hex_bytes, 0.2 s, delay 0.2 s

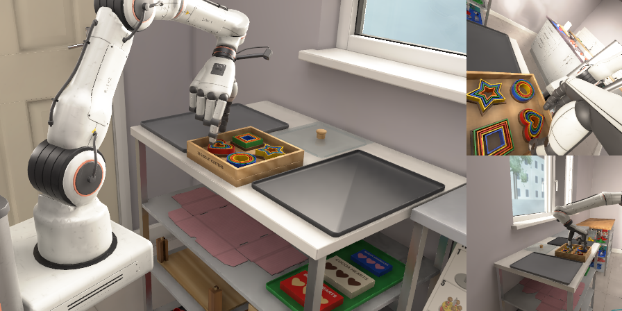R -28 463 1249, -7 100 0, -23 -1 -97, 50, tips 22 17 177, 21 115 178, 9 62 105, -14 57 93, -30 56 84. Base. Camera 1391, 1 39 92, 100 -3 0

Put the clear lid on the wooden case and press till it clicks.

83C7CF7D07F77E778DB187F086F8007FF797800800800800800800800800800800800800800
